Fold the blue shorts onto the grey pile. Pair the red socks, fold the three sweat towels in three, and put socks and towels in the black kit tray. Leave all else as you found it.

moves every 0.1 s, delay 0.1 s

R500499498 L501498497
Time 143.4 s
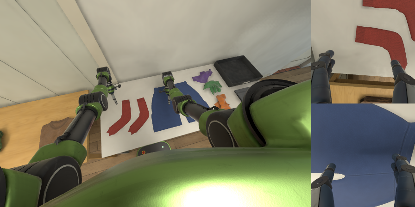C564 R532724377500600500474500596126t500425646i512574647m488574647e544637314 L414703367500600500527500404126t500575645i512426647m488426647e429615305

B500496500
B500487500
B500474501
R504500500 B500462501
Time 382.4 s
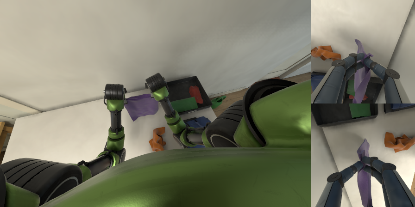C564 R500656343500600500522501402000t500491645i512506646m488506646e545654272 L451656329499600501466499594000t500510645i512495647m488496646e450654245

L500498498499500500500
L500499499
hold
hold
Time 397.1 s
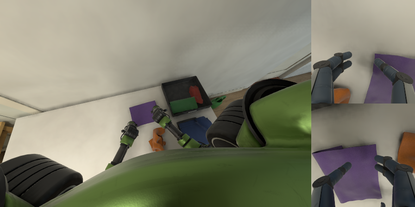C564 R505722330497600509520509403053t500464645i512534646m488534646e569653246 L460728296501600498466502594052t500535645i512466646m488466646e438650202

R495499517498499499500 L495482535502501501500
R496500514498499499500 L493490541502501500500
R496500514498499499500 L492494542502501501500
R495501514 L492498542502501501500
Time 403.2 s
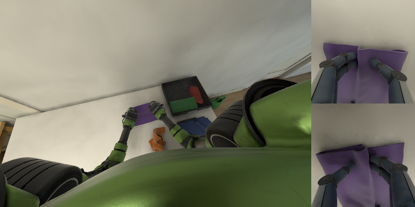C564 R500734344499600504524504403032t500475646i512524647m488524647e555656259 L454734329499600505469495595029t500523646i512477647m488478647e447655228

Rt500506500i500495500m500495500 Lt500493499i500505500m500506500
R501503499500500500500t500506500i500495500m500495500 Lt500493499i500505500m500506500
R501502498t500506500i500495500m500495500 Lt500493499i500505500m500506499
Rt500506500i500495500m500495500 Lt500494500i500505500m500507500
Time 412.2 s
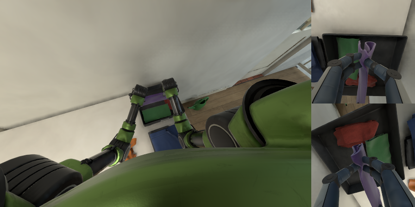C564 R523689364500600500507500400002t500485643i512505647m488504647e551655267 L476689350499600500473500596002t500510643i512489647m488493646e455652253

hold
hold
hold
hold
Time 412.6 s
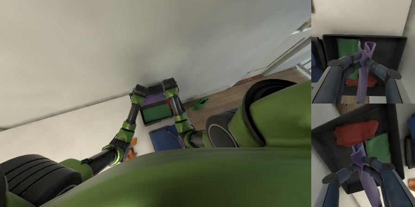C564 R524689364501600500507500400002t500485643i512505647m488504647e552655267 L477689351499600500473500596002t500510643i512489647m488493646e455652254

hold
R498504499500499500500 L498505497500499500500
R497511499500498500500 L498512497500498500500
R497520500500497500500 L498520496500497500500
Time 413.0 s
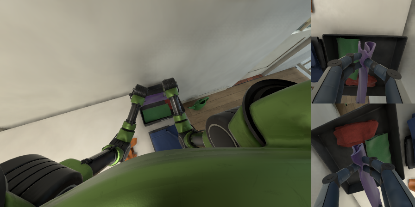C564 R524689364500600500507500400002t500485643i512505647m488504647e552655268 L477689351500600500473500596002t500510643i512489647m488493646e456652254

R496525500501496500500 L498526496501497500500
R496529500501496500500 L498530495501497500500
R497530499 L498531495
R498530498 L499532495500498499500
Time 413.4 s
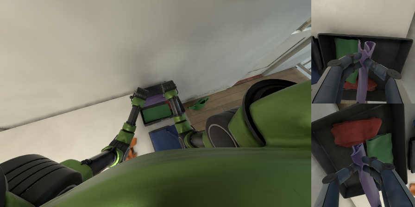C564 R523697365501600500512500401002t500485643i512505647m488504647e552655266 L476697350500600500470500595002t500510643i512489647m488493647e455653252

R499530497500499501500 L499532496
R499531497 L499532497
R500530498 L499531498
R498528504499500499500 L498529503499500500500
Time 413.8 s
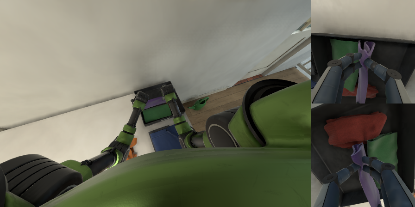C564 R522708364500600499513499401002t500485643i512505647m488504647e553655265 L476708349500600500468500595002t500510643i512489647m488493647e455653250

R496525510497500498500 L496526510497500499500
R493522517495500498500 L493522517495500498500
R492519521494500498500 L492520521493500497500
R492517524492500498500 L491518523492500497500
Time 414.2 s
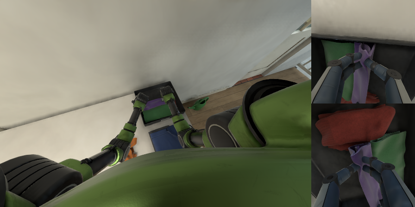C564 R521718368502600496513496401002t500485643i512505647m488504647e551655271 L475718352501600496468504595002t500510643i512489647m488493647e455652255

R492516524492500497500 L491516524492500497500
R491514525491500497500 L491514525491500497500
R491513524491500496500 L490513525491500497500
R491511523492500497500 L491512523491500497500
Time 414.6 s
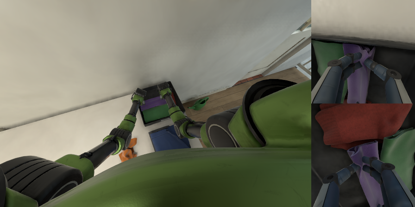C564 R518724376505599486513485402002t500486643i512505647m488504647e546651285 L472724360505599486468515594002t500510643i512489647m488493647e457647269

R492510520493501497500 L491510520493500497500
R494508516494501498500 L494507515495500498500
R496505511496500498500 L495505510496500498500
R498502505498500499500 L497502505
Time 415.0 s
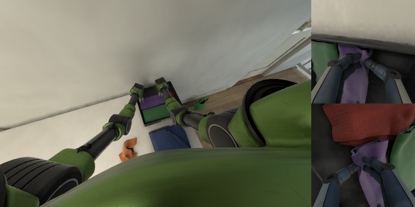C564 R516728383509597476512475404002t500486643i512505647m488504647e540645300 L470728368509597476469525592002t500510643i512489647m488493647e457637285

hold
hold
hold
hold
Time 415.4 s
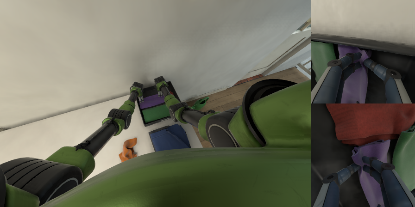C564 R515729384509596474512473404002t500486643i512505647m488504647e539643304 L469729369510596474470528591002t500510643i512489647m488493647e457633290

hold
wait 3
R500499499
hold
hold
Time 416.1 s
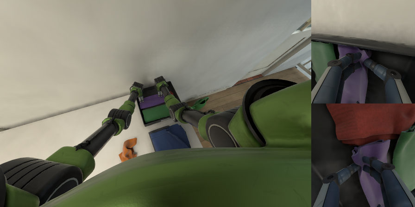C564 R515729385509596474512473404002t500486643i512505647m488504647e539643304 L469729369510596474470528591002t500510643i512489647m488493647e457633290

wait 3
R500499500t500517492m500482490 L500499499t500483492m500518491
R500499501t500510496i500492495m500492495 L500499500500500501500t500491496i500510495m500509495
R500499502t500495501i500510499m500511499 Lt500508501i500494498m500491499
R500499502t500484502i500517499m500521499 L499499501t500520503i500483500m500482500
